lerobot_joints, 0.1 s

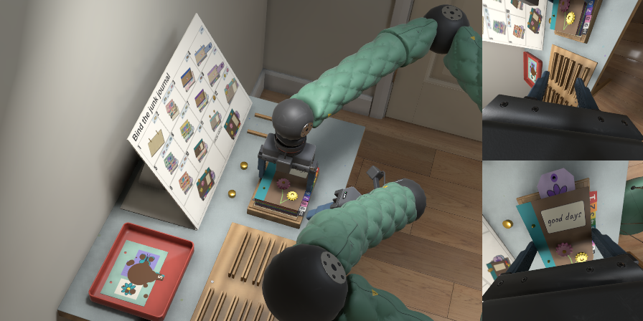R joints 96 41 -89 114 -84 93 -27, 692 -103 51, 0 0 -100, -99 -17 0, 104. L joints 137 23 -118 141 73 -78 38, 550 25 132, 70 12 -71, -70 -12 -71, 50. Torso joints 450. Base. Camera 276 971 1524, 28 -56 -78, -88 -48 3
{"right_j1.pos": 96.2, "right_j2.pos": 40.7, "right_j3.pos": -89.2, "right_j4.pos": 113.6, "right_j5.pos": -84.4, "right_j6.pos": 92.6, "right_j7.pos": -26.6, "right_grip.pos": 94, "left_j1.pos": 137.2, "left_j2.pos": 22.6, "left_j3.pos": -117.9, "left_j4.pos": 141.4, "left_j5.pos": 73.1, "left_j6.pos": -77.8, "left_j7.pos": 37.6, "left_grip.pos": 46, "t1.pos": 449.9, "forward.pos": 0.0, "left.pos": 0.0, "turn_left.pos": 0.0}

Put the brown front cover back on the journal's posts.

{"right_j1.pos": 96.2, "right_j2.pos": 40.8, "right_j3.pos": -89.2, "right_j4.pos": 113.6, "right_j5.pos": -84.3, "right_j6.pos": 92.6, "right_j7.pos": -26.6, "right_grip.pos": 85, "left_j1.pos": 137.2, "left_j2.pos": 22.6, "left_j3.pos": -117.9, "left_j4.pos": 141.4, "left_j5.pos": 73.1, "left_j6.pos": -77.8, "left_j7.pos": 37.6, "left_grip.pos": 46, "t1.pos": 450.0, "forward.pos": 0.0, "left.pos": 0.0, "turn_left.pos": 0.0}
